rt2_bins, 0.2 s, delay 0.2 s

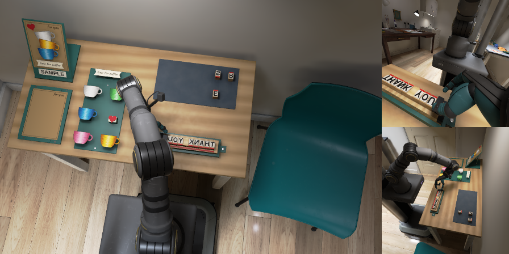R 378 40 872, 0 -53 -85, -100 1 -1, 20, tips 15 17 104, 11 62 106, 6 37 59. Base. Camera 122 -77 2068, 25 2 -97, 13 -99 1

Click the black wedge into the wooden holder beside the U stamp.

0 129 127 124 119 129 128 188 128 128 128 128 128 128 128 128 128 128 128 128
